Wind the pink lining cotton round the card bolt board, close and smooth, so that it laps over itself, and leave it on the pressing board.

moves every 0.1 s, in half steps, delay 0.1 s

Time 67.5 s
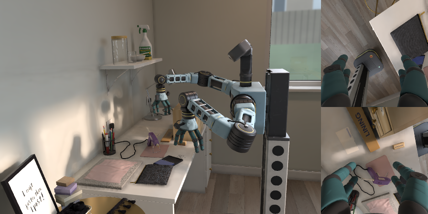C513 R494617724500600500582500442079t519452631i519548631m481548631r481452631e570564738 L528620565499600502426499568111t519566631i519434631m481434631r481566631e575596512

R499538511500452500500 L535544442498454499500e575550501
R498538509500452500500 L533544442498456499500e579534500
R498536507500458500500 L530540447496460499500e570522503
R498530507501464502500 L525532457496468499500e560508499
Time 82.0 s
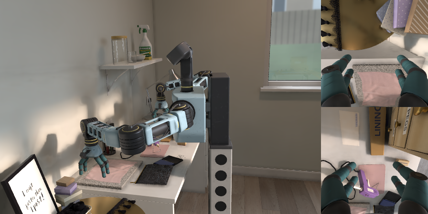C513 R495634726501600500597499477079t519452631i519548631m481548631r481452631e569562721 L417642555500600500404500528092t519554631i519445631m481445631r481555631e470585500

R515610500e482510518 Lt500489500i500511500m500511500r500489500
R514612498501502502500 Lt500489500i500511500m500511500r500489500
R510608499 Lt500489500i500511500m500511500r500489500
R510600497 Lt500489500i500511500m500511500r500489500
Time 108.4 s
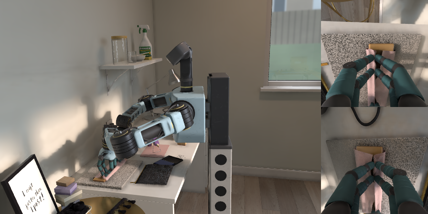C513 R435658631484599505595517473000t518493632i519509632m481507633r481491632e472595698 L423658587483598505405483526000t519507632i519492632m481492633r481508633e460594514

R501502502t500477499i500521499m500523498r500479499 L502502499t500523499i500479499m500478498r500522499
R500504500t500476500i500524500m500526499r500476500 L501504502t500524499i500477500m500475499r500524499
R490502503t500485500i500517500m500518500r500484500 L487500506t500515499m500483499r500517499
R481498506i500507500 L474496510i500492500m500492500r500508500
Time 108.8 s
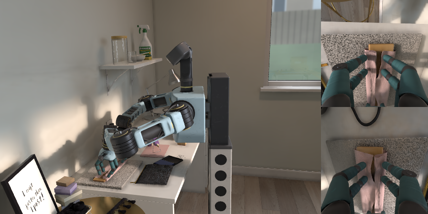C513 R434658631484599505595517473042t518470631i519529631m481529631r481471631e472595698 L423658588483598505405483527042t519530631i519471631m481471631r481529631e460594515

R476494509i500502500m500502500 L468492511t500501500r500502500
R474492510 L470492511m500499500
R474492510 L471492508
R471492508 L471492508
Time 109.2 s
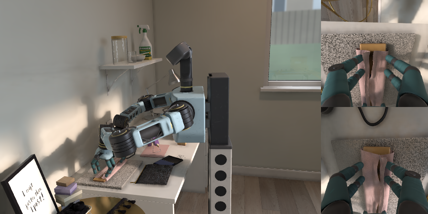C513 R429657632484599505595517473046t518469632i519531631m481531631r481469631e472594698 L417657589484599505405483527046t519531631i519469631m481469631r481531631e458594518

R471494508 L471494508
R471496508 L472498510
R474500510 L474500510
R476502509 L476502509
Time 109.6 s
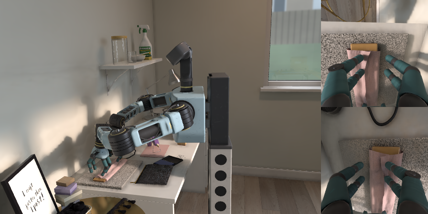C513 R424657634484599505595517473046t518469632i519531631m481531631r481469631e471594697 L412657591484599505405483527046t519531631i519469631m481469631r481531631e457594521

R479504508 L479504508
R485504505 L485504505
hold
hold
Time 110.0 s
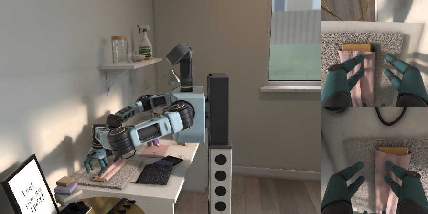C513 R421658635484599505595517473046t518469632i519531631m481531631r481469631e471594696 L409658592484599505405483527046t519531631i519469631m481469631r481531631e456594523

hold
hold
R502482493 L504476491
R505466480 L508454477
R509458454 L520430455
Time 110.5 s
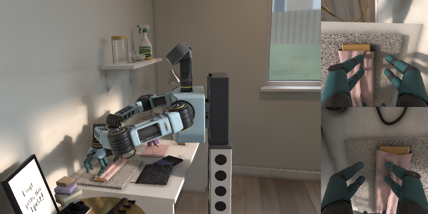C513 R421656634484599505595517473046t518469632i519531631m481531631r481469631e470593696 L409655591483598505405482527046t519531631i519469631m481469631r481531631e456593522

R514462427 L534422432
R513478409500502500500 L546422414500502500500
R509498402 L553430405e553460411
R505520417 L553444411e556470421
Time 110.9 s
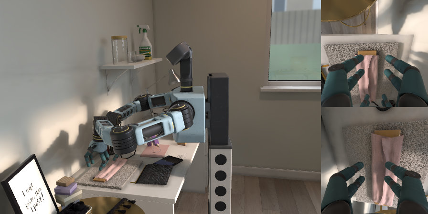C513 R423651620484599505595517472046t518469632i519531631m481531631r481469631e466592686 L415642578482598505406482528046t519531631i519469631m481469631r481531631e463588508

R499534440 L546458428e550478437
R489530470 L531474456e534486461
R483522492 L517488478
R479512506
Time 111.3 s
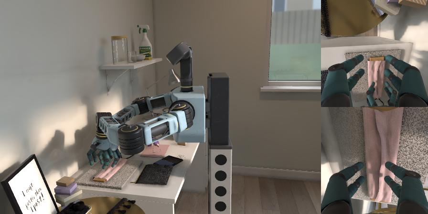C513 R421656612484599505595517472046t518469632i519531631m481531631r481469631e465594678 L421637568482598505406482528046t519531631i519469631m481469631r481531631e470584500

R479508508
R481506508
R485504506
hold
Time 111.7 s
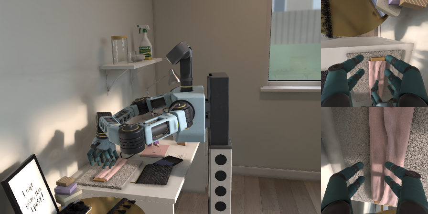C513 R418658614484599505595517472046t518469632i519531631m481531631r481469631e465595677 L421637568483598505406482528046t519531631i519469631m481469631r481531631e470584500

R497500503
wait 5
L503498503
hold
hold
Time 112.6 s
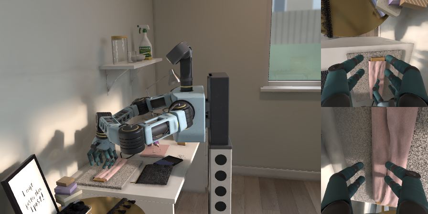C513 R417658614484599505595517472046t518469632i519531631m481531631r481469631e465595677 L421637568483598505406482528046t519531631i519469631m481469631r481531631e470584500

hold
R505478503
R509456504
R525430507
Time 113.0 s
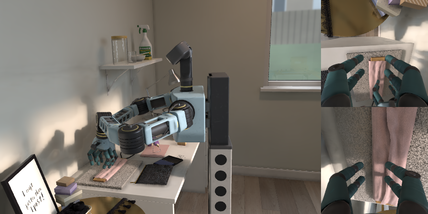C513 R417655614483598505594517472046t518469632i519531631m481531631r481469631e464593678 L421637568483598505406482528046t519531631i519469631m481469631r481531631e470584500

R545418512
R568416518
R583426521
R583444521
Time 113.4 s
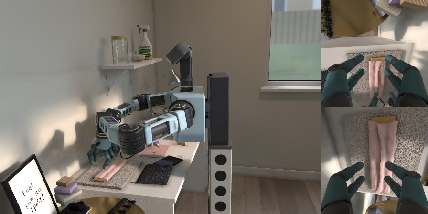C513 R427642616483598505594518472046t518469632i519531631m481531631r481469631e465588684 L421637568483598505406482528046t519531631i519469631m481469631r481531631e470584500

R573462520
R550478514
hold
hold
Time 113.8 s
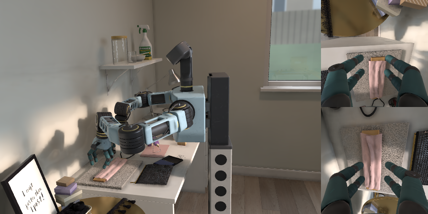C513 R436637619483598505594518472046t518469632i519531631m481531631r481469631e466587689 L421637568483598505406482528046t519531631i519469631m481469631r481531631e470584500

hold
hold
hold
hold
